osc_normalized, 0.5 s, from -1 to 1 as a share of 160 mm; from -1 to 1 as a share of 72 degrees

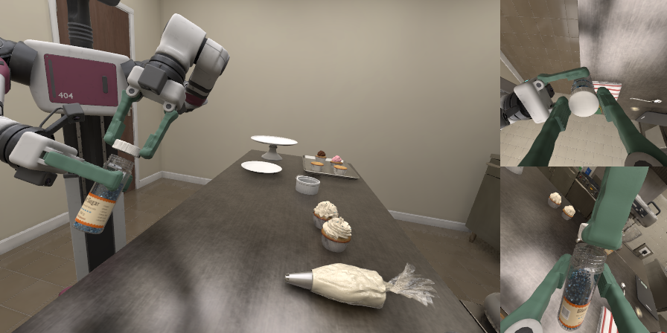R 640 55 177, 46 83 -32, 86 -32 40, 36. L 624 81 234, 23 -46 -86, 50 81 -30, 41. Camera 1045 43 318, -81 53 -27, 52 85 10

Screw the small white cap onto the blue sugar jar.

[0.000, -0.001, 0.000, 0.000, 0.000, 0.000, 0.40, -0.001, -0.019, -0.056, 0.000, 0.000, 0.000, 0.28]
